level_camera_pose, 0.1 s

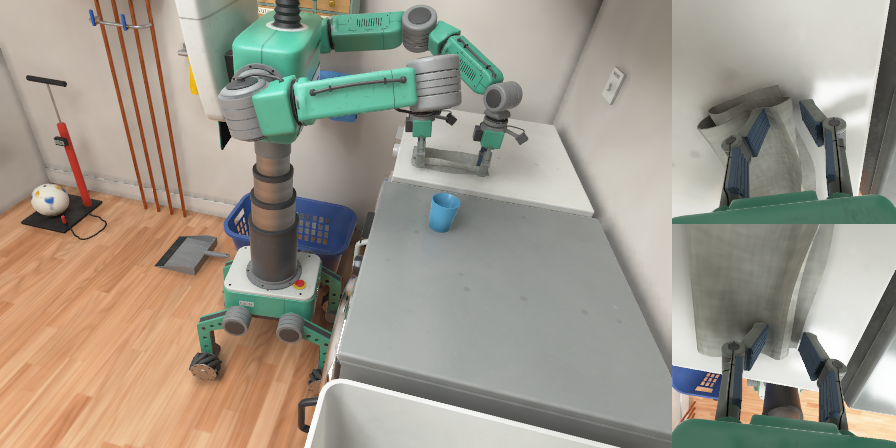R 297 583 1120, 15 99 -3, -18 0 -98, 35. L 471 585 1086, 2 100 -1, -19 0 -98, 35. Base. Camera 1455, 5 60 80, 100 -7 0
R574646530515599497482500402035 L618646522502600499481500402035 B500500500

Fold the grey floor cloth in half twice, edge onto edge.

R574646530515599497482500402025 L618646521502600499481500402026
